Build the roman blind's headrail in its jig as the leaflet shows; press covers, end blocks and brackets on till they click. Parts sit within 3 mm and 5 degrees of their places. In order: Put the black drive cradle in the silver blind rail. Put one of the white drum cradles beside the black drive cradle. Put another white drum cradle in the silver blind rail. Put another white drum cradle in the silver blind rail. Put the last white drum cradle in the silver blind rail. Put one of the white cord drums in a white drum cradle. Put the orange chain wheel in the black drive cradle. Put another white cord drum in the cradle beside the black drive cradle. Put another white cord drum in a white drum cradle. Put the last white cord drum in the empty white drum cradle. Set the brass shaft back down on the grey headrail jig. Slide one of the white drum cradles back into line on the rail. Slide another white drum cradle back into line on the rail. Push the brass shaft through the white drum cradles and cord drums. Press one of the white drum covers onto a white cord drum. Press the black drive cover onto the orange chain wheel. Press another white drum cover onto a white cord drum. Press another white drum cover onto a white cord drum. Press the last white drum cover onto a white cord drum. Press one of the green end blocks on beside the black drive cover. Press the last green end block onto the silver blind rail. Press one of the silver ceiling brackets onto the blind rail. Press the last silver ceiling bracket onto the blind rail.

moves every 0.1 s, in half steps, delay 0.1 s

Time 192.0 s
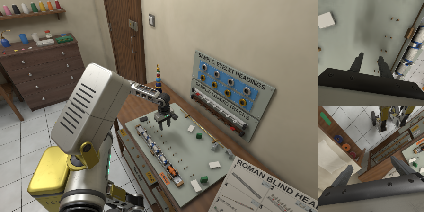C540 R499640266500600500489500599110e465618212 L501697434505600502415505447043e436637464

L391502483497500505500
L397502483e406528483
L409502486499500506500e412530481
L437504492
L466508496
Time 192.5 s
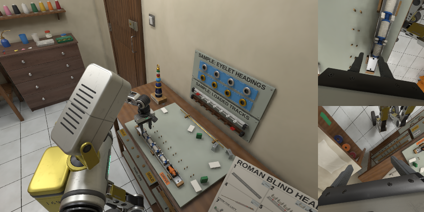C540 R499639266500600500489500599110e465618212 L474697430501600501415502447043e410644461

L486508499
L496502498498500501500
hold
hold
L501510502
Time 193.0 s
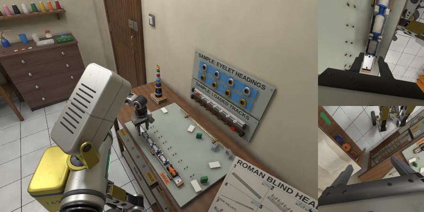C540 R499640266500600500489500599110e465618212 L471698430501600500415501447043e405645460

L503520503
L503524503
L500520500
L500512500
L500504500
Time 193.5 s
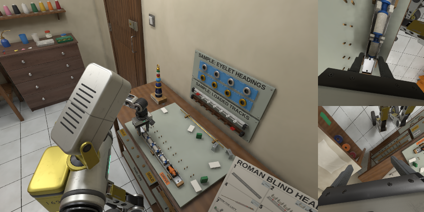C540 R499640266500600500489500599110e465618212 L471703430500600500415500447043e406644460

hold
L500500500500500500484
hold
hold
hold
hold
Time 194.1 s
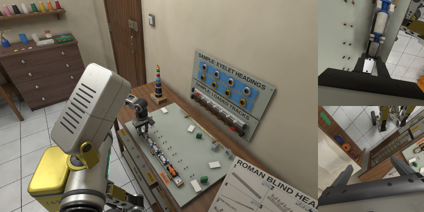C540 R499640266500600500489500599110e465618212 L472703430500600500415500447031e406644460

L500500500500500500494
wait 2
L497492505
L490484513
L483488527
L478494536
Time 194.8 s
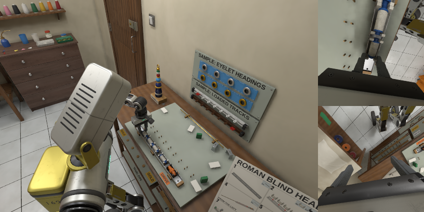C540 R499640266500600500489500599110e465618212 L470701432500600500415500447031e404645459

L478498536e464514481
L481500528
L490500516
hold
hold
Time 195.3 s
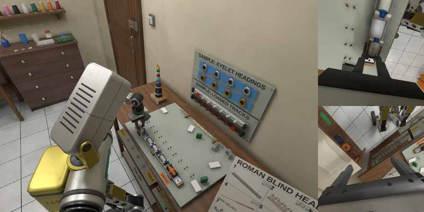C540 R499640266500600500489500599110e465618211 L466701440500600500415500447031e395647455

hold
L500508500498498501500
L500514500498496501500
L500512500
L500508500500500500512
hold
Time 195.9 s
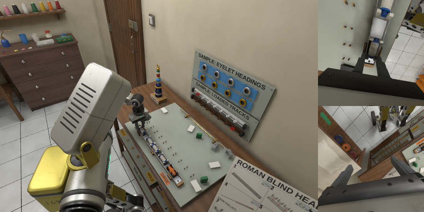C540 R499640266500600500489500599110e465618211 L466703440500600500416499446031e395647455

hold
hold
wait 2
L507494487
L519490472
L530492455505500503500
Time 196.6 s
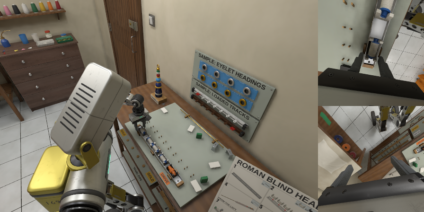C540 R499640266500600500489500599110e465618211 L466703439500600499416499446043e396647456

L541494439509502505500
L543496429511502507500
L540500432511502507500
L531500449508502504500
L522500467505500503500
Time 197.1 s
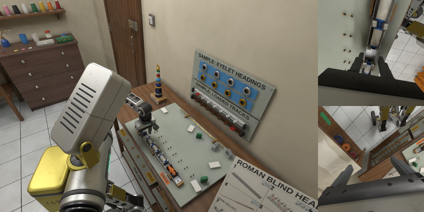C540 R499640266500600500489500599110e465618211 L476702422495600508415500447043e424640464

L510500484
hold
hold
hold
hold
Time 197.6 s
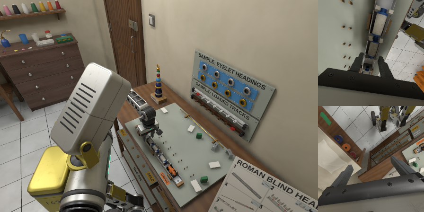C540 R499640266500600500489500599110e465618211 L479702418493599510415500447043e433638464

hold
L501500502500500500484
hold
hold
hold
hold
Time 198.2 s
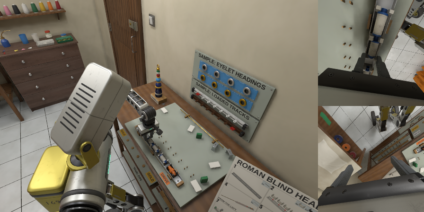C540 R499640266500600500489500599110e465618211 L479702418493599510415500447031e433638464

L500500500500500500494
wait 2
L497498503497500497500
L495496507493500495500
L493496513491500495500
L490498516489500493500
L488498517489500493500
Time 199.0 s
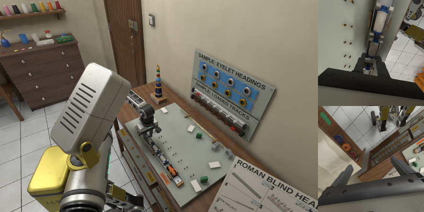C540 R499640266500600500489500599110e465618211 L478701420496600506415500447031e427639464

L490498516492500496500
L495500509496500498500
hold
hold
L500506500
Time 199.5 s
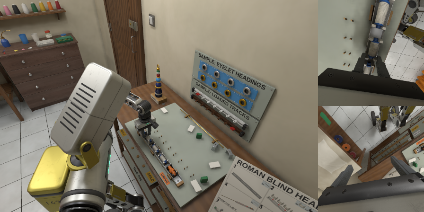C540 R499640266500600500489500599110e465618211 L476701423500600500415499447031e417641463

L500514500
L500512500
L500506500503500500512
hold
L500502500500500500500
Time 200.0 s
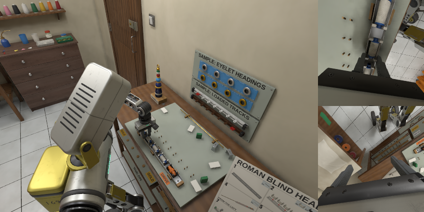C540 R499640266500600500489500599110e465618211 L476703423499600501415500447036e417641463

hold
L500500500
hold
hold
L501486502
L505474503
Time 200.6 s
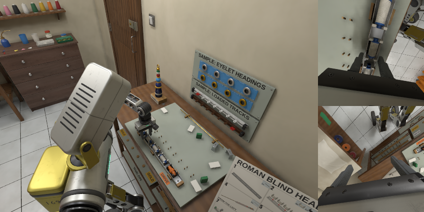C540 R499640266500600500489500599110e465618211 L476703423499600501415500447043e417641463

L526468513
L550470524500500497475
L572480535502500496500
L584494543
L591500545503500497500
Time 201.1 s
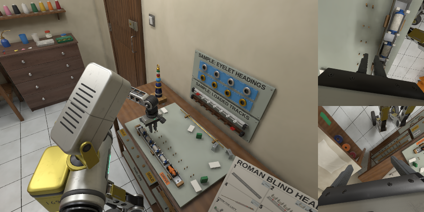C540 R499640266500600500489500599110e465618211 L489696429501600501415502447018e424639464

L591500545503500495500
L591500545503500495500e562482494
L592500547503500495500e565478491
L592500547
L592500547502500496500
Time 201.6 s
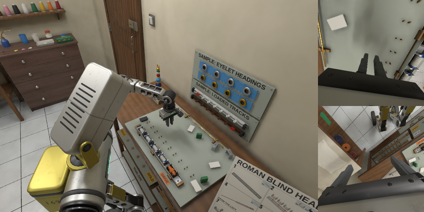C540 R499640266500600500489500599110e465618211 L514696441504600503415505447018e442635463

L592500547503500495500
L592500547503500495500
L592500547503500495500
L589502543503500495500
L578502539503500495500
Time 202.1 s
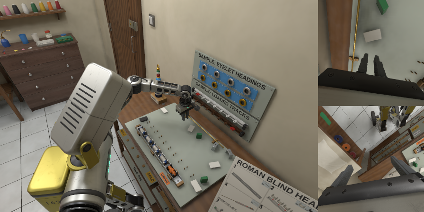C540 R499640266500600500489500599110e465618211 L539696454508600505416509447018e462633457

L565504532
L540514521
L519522510
L507514505
hold
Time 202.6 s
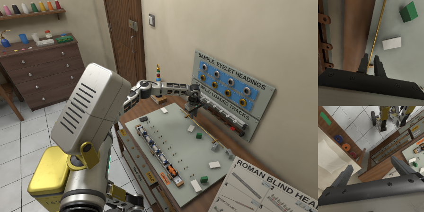C540 R499640266500600500489500599110e465618211 L552699459509599506416511447018e475635449

hold
hold
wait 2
L501518502500500497500e498502501
L501534502e500506500
L501540502
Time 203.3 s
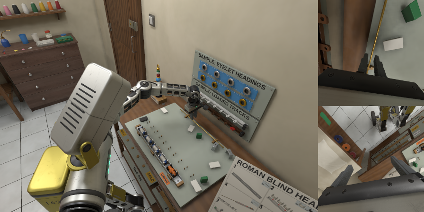C540 R499640266500600500489500599110e465618211 L552702460511599507416513447018e475636449

L500536500
L500524500
hold
hold
L499500498500500500482
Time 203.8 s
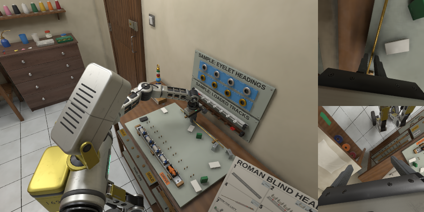C540 R499640266500600500489500599110e465618212 L552708460511599507416513447018e476639448

hold
L500500500
hold
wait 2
L500484500
L498468501
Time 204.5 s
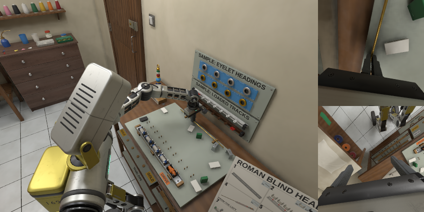C540 R499640266500600500489500599110e465618212 L552708460511599507416513447004e476639448

L485448504
L465440511
L438458519498500501500
L416484527497500503500
L403498532498500504500
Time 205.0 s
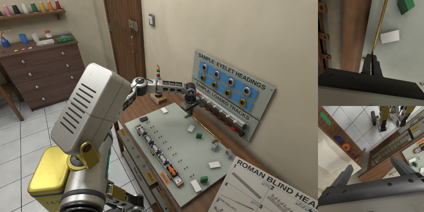C540 R499640266500600500489500599110e465618212 L544696462511599507416513447004e467633454

L397500532498500504500
L397500532497500503500
L397500532497500503500
L397500532498500504500
L397500532
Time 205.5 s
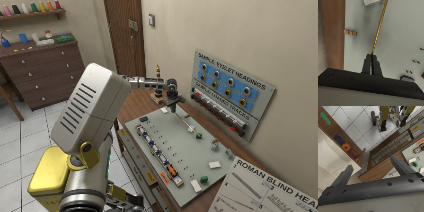C540 R499640266500600500489500599110e465618212 L517696471508600505416510447004e440636463

L397500532497500503500
L397500532497500503500
L398500533498500504500e415528484
L397500532498500504500
L397500532497500503500
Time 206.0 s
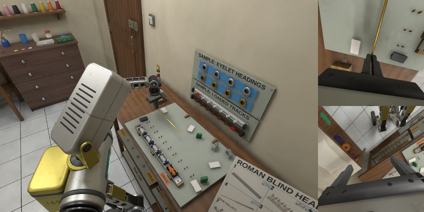C540 R499640266500600500489500599110e465618212 L488696481506600503415507447004e415642463

L396500533498500504500
L397500532e434522469
L397500532498500504500e441522468
L398500533e445514467
L398502533497500503500e451510468
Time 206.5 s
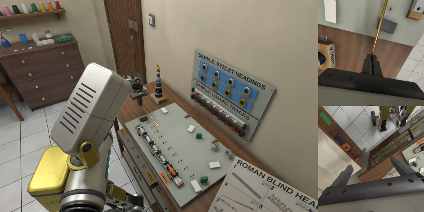C540 R499640266500600500489500599110e465618211 L459696490503600502415504448004e395649455

L397500532e452504467
L401502531500498503500e460502470
L416516527500498503500e470502476
L434532520500500503500e481508482
L463538512
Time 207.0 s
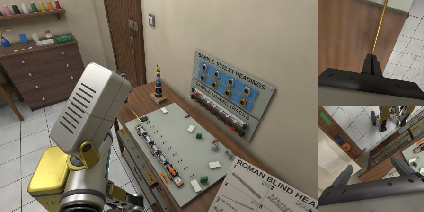C540 R499640266500600500489500599110e465618211 L433698499501600500415501447004e383650446

L488532504498500501500
L500518500
hold
L500500500
hold
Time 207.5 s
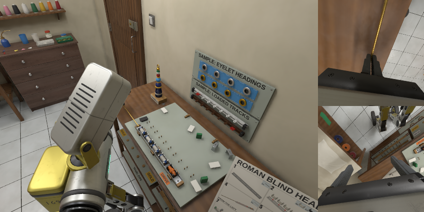C540 R499640266500600500489500599110e465618211 L428705500500600500415500447004e381652445

hold
hold
L505498493
L508498488
L509498485
L509500485499498498500
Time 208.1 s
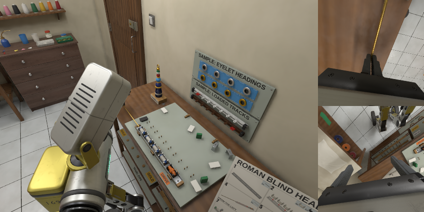C540 R499640266500600500489500599110e465618211 L429704499500600500415500447004e381652445

L505500491
hold
hold
hold
L505500493
L508500488501500502500
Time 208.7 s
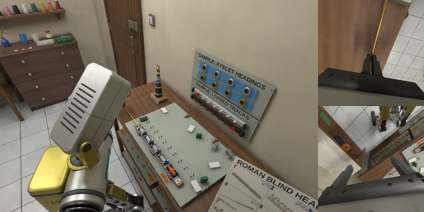C540 R499640266500600500489500599110e465618211 L430704497501600499415500447004e381652444

L510500481
L514500479
L519500472e494508492
L524500463e494508492
L527498457e495506494
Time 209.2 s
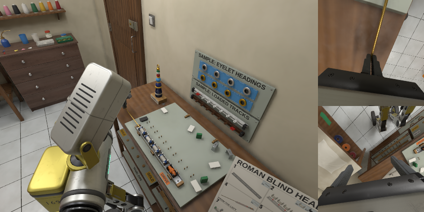C540 R499640266500600500489500599110e465618211 L433705492500600500415500447004e380652443

L527498457e496504495
L527500457e497504497
L527500457e499504498
L529500456
L529500456
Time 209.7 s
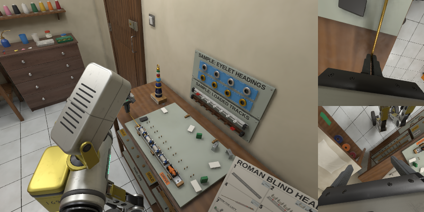C540 R499640266500600500489500599110e465618211 L440704480500600500415500447004e379653442

L527500457
L527498457e503504503
L527498457e507508505
L529500456
L529500456
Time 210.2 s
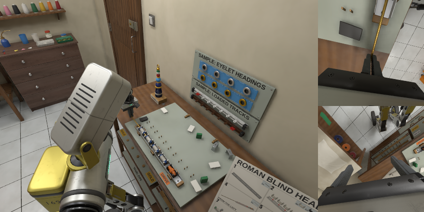C540 R499640266500600500489500599110e465618212 L448704468500600500415500447004e380654443

L527500457
L527500457e516500513
L527498457e516504513
L525498461e516502513
L520500468e516498513
